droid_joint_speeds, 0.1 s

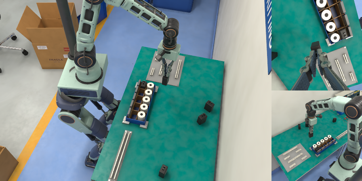R joints -13 10 -15 112 3 57 105, 443 0 1006, 1 0 -100, -95 31 -1, 5. Torso joints 317. Base. Camera 387 -913 2000, -7 61 -79, 99 11 0

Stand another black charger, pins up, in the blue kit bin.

[0.00, -0.58, 0.00, 0.67, -0.18, -0.09, -0.16, 1.00, 0.000, 0.000, 0.000, 0.00]
